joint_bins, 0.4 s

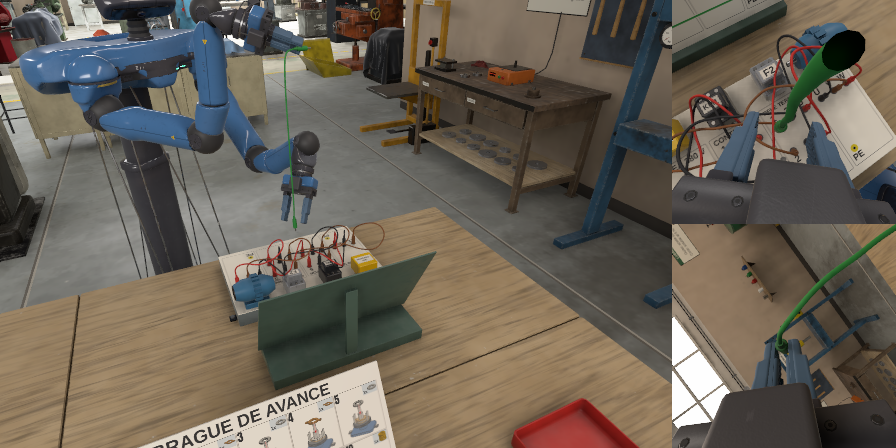R joints -10 79 96 22 -106 108, 679 -25 683, 78 51 -35, -47 10 -88, 11. L joints -17 47 74 30 -99 -48, 671 -81 219, 15 -57 -81, -97 -24 -1, 50. Torso joints 679. Base. Camera 1362 -924 846, -47 72 -51, 85 53 -2

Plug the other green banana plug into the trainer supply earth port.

128 128 128 128 128 128 0 127 129 127 125 127 127 28 128 128 128 128
